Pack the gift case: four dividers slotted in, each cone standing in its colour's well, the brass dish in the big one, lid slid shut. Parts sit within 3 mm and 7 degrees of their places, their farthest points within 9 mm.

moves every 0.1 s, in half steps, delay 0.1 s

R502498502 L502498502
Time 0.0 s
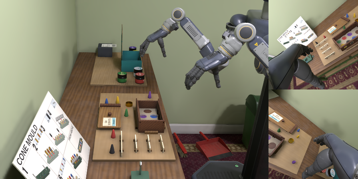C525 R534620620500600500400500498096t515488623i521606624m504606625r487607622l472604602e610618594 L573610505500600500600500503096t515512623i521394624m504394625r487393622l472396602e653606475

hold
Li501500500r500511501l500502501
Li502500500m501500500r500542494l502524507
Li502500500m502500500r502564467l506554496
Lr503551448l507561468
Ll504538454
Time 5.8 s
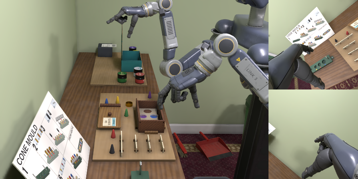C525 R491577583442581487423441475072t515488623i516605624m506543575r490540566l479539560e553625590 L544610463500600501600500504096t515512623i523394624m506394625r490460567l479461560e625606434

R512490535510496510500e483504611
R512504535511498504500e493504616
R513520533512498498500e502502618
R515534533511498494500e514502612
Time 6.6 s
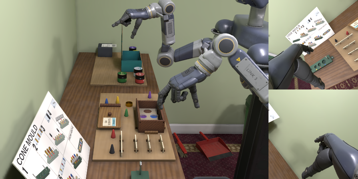C525 R496585597443582499425448460072t515488623i516605624m506543575r490540566l479539560e554627638 L544610463500600501600500504096t515512623i523394624m506394625r490460567l479461560e625606434

R525584543505502472500e550498586
R529584543503502470500e554498578
R533582542501504470500e553498568
R536578541499506469500e553498558
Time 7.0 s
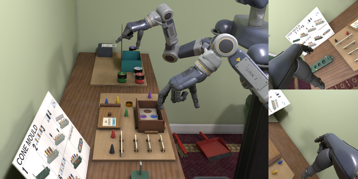C525 R501604606461592504415466460072t515488623i516605624m506543575r490540566l479539560e565627658 L544610463500600500600500504096t515512623i523394624m506394625r490460567l479461560e624606434

R538574539497506471500e554500552
R539568535496506473500e551498545
R537560531496508475500e545496536
R536550526496508477500e538496529
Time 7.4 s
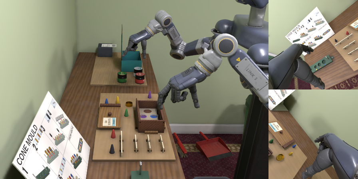C525 R510621614482598503408484464072t515488623i516605624m506543575r490540566l479539560e577627669 L544610463500600500600500504096t515512623i523394624m506394625r490460567l479461560e624606434

R533540522497506481500e531496521
R528532517496504485500e528500517
R520524512496504489500e520498512
R513514506497502491500e511498508
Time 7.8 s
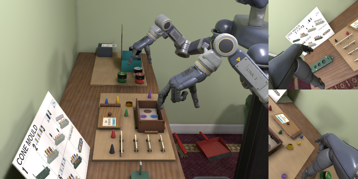C525 R517631619496600501405497469072t515488623i516605624m506543575r490540566l479539560e585626675 L544610463500600500600500504096t515512623i523394624m506394625r490460567l479461560e624606434

R508504503
R504500503
hold
hold
hold
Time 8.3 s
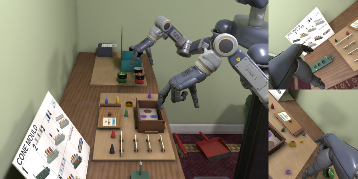C525 R519633619500600500405500470072t515488623i516605624m506543575r490540566l479539560e587626676 L544610463500600500600500504096t515512623i523394624m506394625r490460567l479461560e624606434

hold
R502498500
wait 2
Rt500504501i500496501 L502512511t500496501i501507501m500504500
Rt500512501i500489501 L501524520t500488501i501515501m500512500
Ri500489501 L499534528i500514501m500512500
Rt500513500i500487500 L498540534t500487500i500511500m500512500
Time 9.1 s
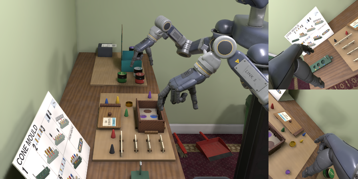C525 R519633619500600500405500470064t515493624i516600625m506543575r490540566l479539560e587626676 L544613465500600500600500504092t515507624i524402626m506399625r490460567l479461560e624607434

Rt500512500i500487500 L499552544t500488500i500511500m500512500
Rt500514500i500487500 L497566552t500487500i500511500m500512500e493528505
Rt500514500i500487500 L496574558t500487500i500511500m500512500
Rt500512500i500488500 L498576560t500488500i500512500m500512500
